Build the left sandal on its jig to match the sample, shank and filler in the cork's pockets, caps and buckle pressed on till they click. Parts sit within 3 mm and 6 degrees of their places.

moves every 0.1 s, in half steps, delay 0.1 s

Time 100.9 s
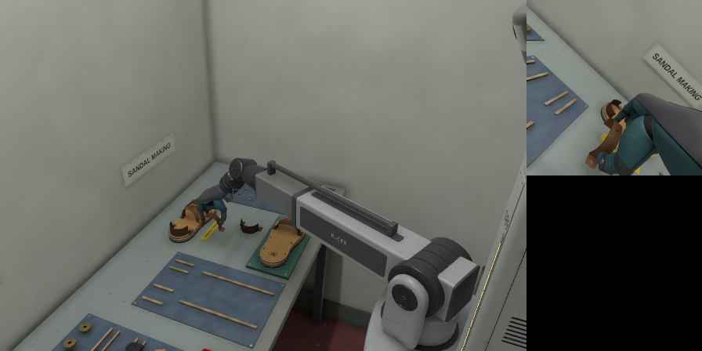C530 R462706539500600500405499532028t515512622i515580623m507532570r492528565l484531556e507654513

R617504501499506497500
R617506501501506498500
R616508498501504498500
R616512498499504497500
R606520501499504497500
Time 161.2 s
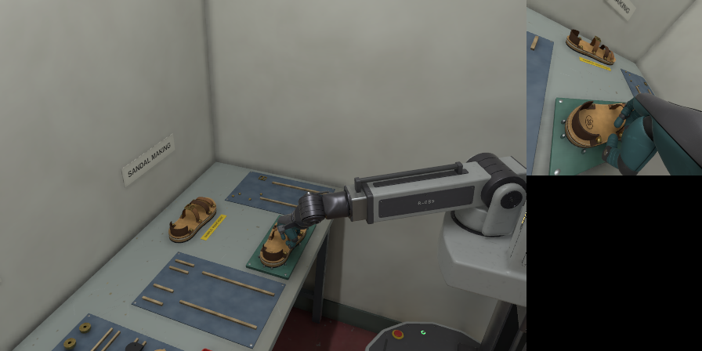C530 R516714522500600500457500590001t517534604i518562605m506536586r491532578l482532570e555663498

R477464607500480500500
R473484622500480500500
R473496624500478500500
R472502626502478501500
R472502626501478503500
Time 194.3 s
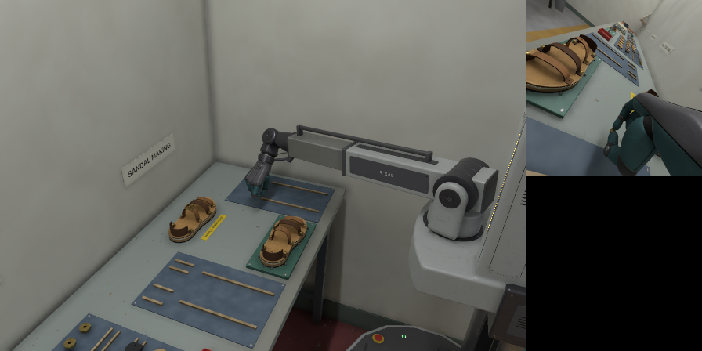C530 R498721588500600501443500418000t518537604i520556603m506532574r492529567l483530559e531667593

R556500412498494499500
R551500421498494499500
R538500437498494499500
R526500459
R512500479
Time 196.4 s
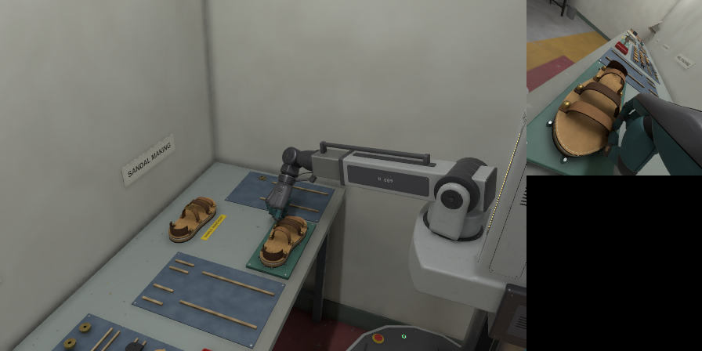C530 R514727565500600500447500415000t518537604i520557603m506532573r492529568l483530559e544672574

Rt501496501i500503501
Rt501496501i500503501
Ri500504501m500501503r500500502l500500502
Rt500498500
Rl500500502
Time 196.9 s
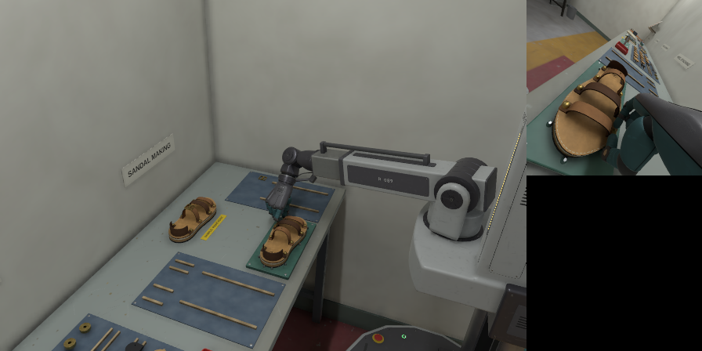C530 R514727565500600500447500415000t518533604i519561604m506533575r492529569l483530559e544672574

Rm500500501
hold
Rt501500500
hold
R499500502500502500500
R498490512500510500500t501500501
R495482526500522500500m500500501l500500501
R491488541500538500500t499501500i499500500m500501505r500501503l500500504
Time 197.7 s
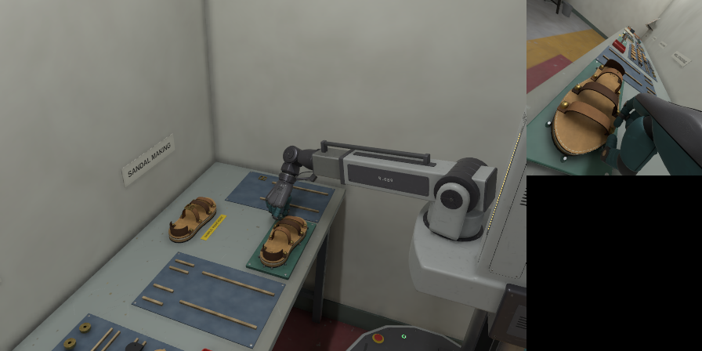C530 R514725567500600500440500420000t519532604i519562604m506533576r492529570l483530561e545670576

R489496552500550500500t499499499i499502500m500502508r500502505l500500505
R488500555500554500500t499495500i499506501m500503508l500502507
R487500557500556500500t499492500i498509501r500501503
R489500558502556501500m500501503r499501503l500502504
R488500555502554501500i499504500m500501502r499501503
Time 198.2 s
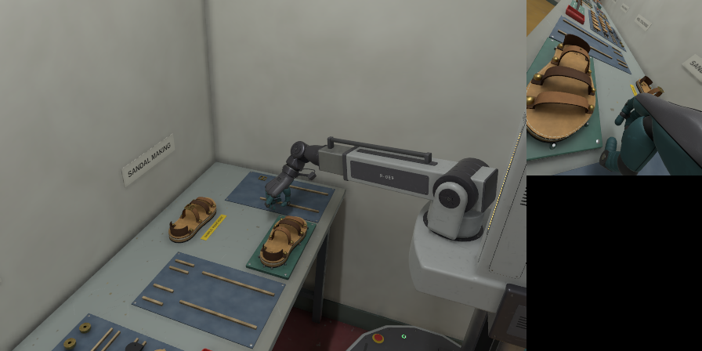C530 R511725582500600499409500459012t517526604i517570605m507536585r492531576l482532568e552670580

R488500555502554501500t500498500l500501502
R487500557502556501500l500500502
R489500558502556501500
R490500556502556501500
R488500555502556501500
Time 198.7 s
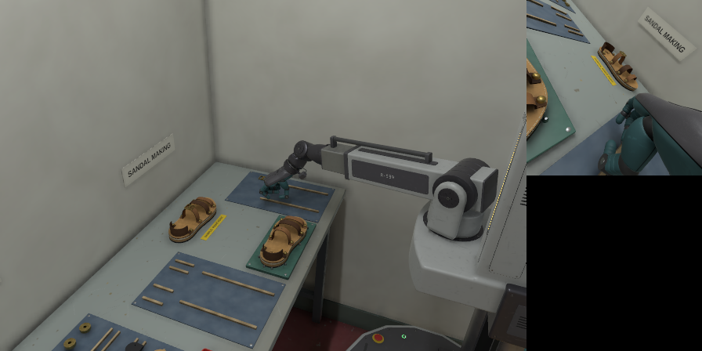C530 R509725598500600499401500511015t517524604i517571605m507536587r491532579l482532570e553670581

R485500556502554501500
R487500557502554501500
R488500555502556501500
R488500555500556500500
R487500557500556500500
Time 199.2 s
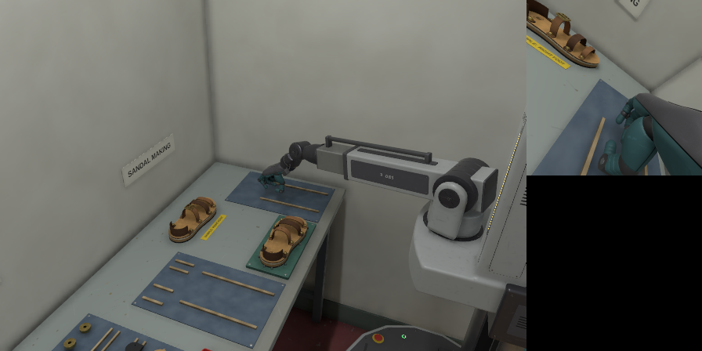C530 R506725613500600499420500560015t517524604i517571605m507536587r491532579l482532570e548670583

R487500557503556499500
R486500555503554499500
R486502555503554499500
R487502557501556498500
R487502557500556500500
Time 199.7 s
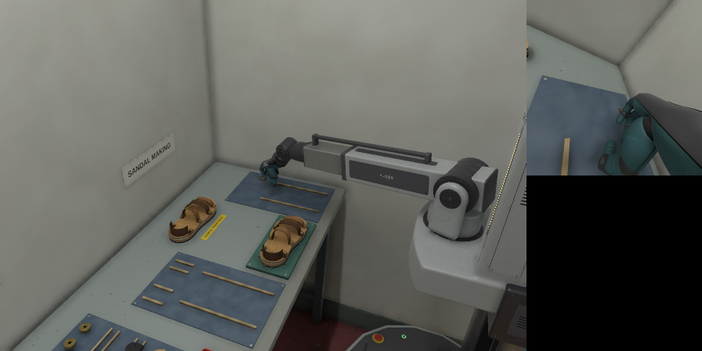C530 R503725627500600499456501590015t517524604i517571605m507536587r491532579l482532570e538670587

R488504555502556501500
R488506555503556499500
R487506557501556498500
R488508555501554498500
R489512553501554498500
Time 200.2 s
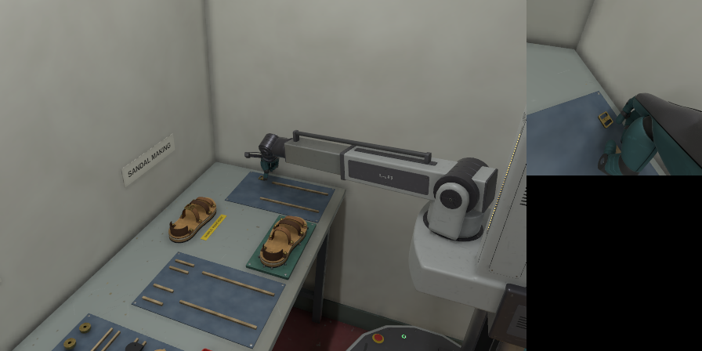C530 R500727644499600500513500599015t517524604i517571605m507536587r491532579l482532570e519672600

R490516543501548498500
R493520530501538498500
R496514516500522500500
hold
hold
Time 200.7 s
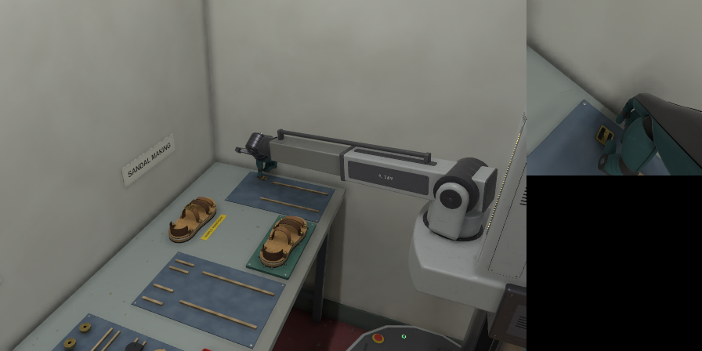C530 R499730651499600500541500591015t517524604i517571605m507536587r491532579l482532570e509675608

hold
R496512499501498498500
R494524498501496498500
R496526499
R498522499t500502500i500498500
R498516499t501505500i501495500
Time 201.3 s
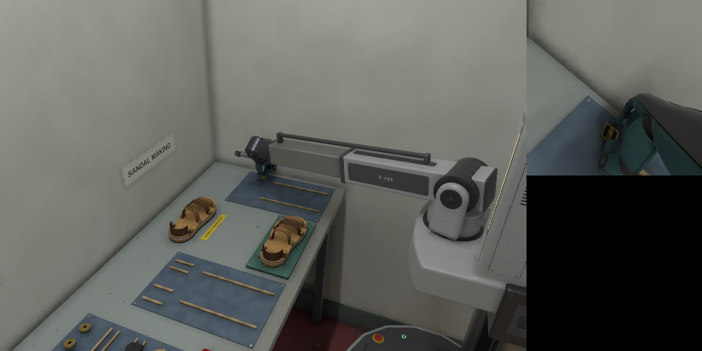C530 R498735651500600500539500592015t517524604i517571605m507536587r491532579l482532570e509680607

R500512500
R500506500t500504500i501495500
Ri501495500
Rt500498499i500499499
Rt500501498i500497498m500499497r500499497l501500498
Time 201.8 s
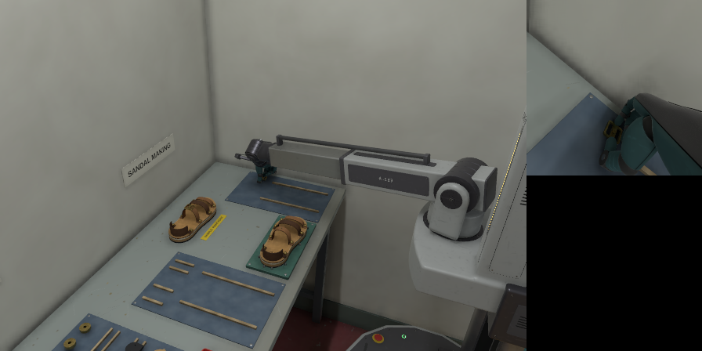C530 R498736651500600501539499592008t517528604i518566605m507536587r491532579l482532570e509681607

Rt500502498m500498496r500499496l501499496
Rt500504499i500496499m500498496l502499496
Rm500498496r500499496l501499496
Rm500498496r500499496l501499496
R499500502m500498496r500499496
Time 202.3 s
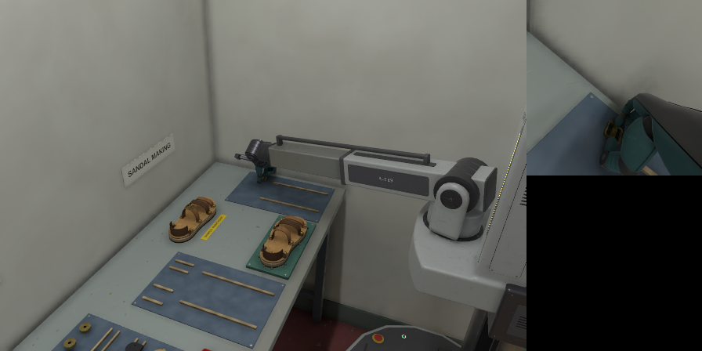C530 R498737651500600500539500592007t517528604i518565604m507534582r491531574l483531565e509681607

R499490502m500499496r500499496l501500497
R499476502t500504498i501495498m500499496r500499496
R500454500
R501436496i501494498m500499496r500499496l501500497
R504420478
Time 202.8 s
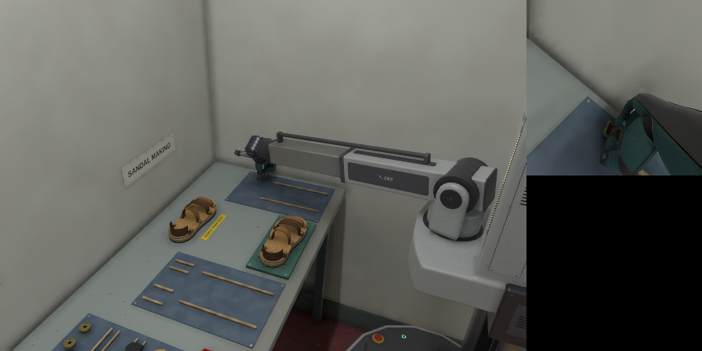C530 R498729651500600500539500592005t518529604i518565605m507532576r491529570l483531561e509673607

R506412455t500504498m500500496r500500496
R512430423r500500496l500501498
R514454399
R517472387i501493497m500500497r500500496
R518486383498502499500
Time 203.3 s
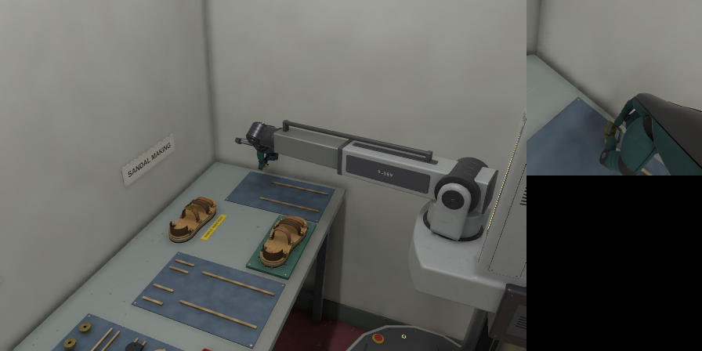C530 R501711632500600501539499592005t518529604i518565605m507532572r492529566l483531557e514658586

R519494381
R517498380
R517500380
R517502380
R517504380
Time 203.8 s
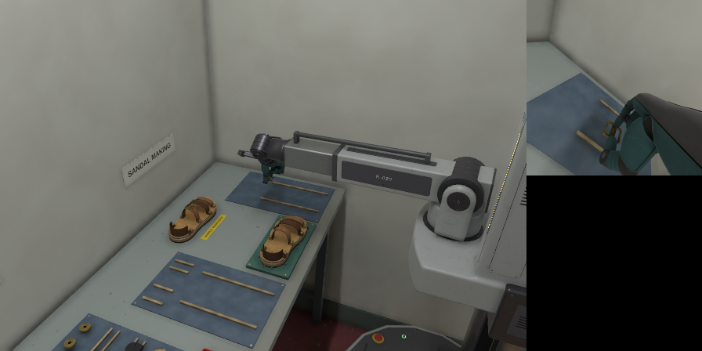C530 R505709602500600501540499592004t518529604i518565605m507532570r492529565l483531556e519657562

R516504382
R518502383
R519502381
R517504380
R516504382498502499500
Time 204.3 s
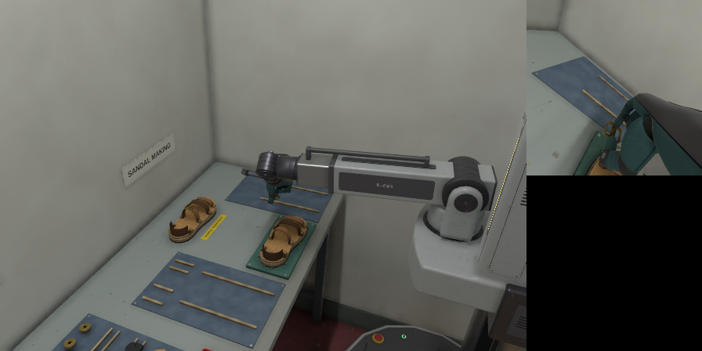C530 R510709565500600501540499592004t518529604i518565605m507532570r492529565l483531556e526657528

R516502389
R514502401
R512502423
R507502447
R502502473
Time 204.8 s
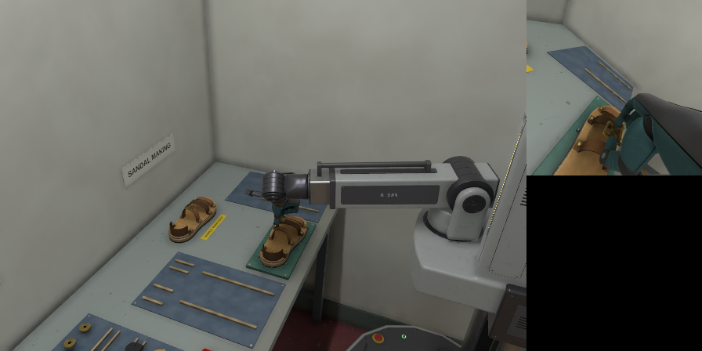C530 R513709539500600501541499591004t518529604i518565605m507532570r492529565l483531556e530657508

hold
hold
R499500502498500499500
R499502502
R500514500506502502500t499503499i501493496
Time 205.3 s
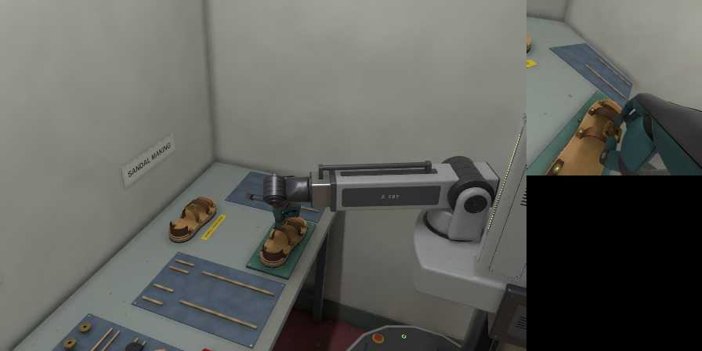C530 R513709536500600500541500591004t518529604i518565605m507532570r492529565l483531556e530657507

R499526497514504503500
R498526499
R499518502i501495498
R501508503t500501499i500499500r500500499
R499502502500500500500t500500499i500501500r500501500
